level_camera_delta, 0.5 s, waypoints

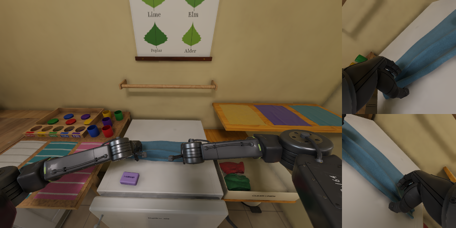R 64 505 351, 0 100 3, 0 -3 100, 43, tips 12 11 104, 18 67 105, 3 67 105, -11 67 102, -24 69 92. L -167 505 367, 0 100 4, 0 4 -100, 43, tips 12 -12 105, 17 -67 106, 3 -67 106, -11 -67 102, -23 -69 92. Base. Head 0 34. Camera 663, 0 57 82, 100 0 0

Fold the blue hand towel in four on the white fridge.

R486503506499500500501t500500500i500500500m500500500r500500500l500499500 L511504506498501500501t500500500i500500500m500500500r500500500l500500500 B500500500
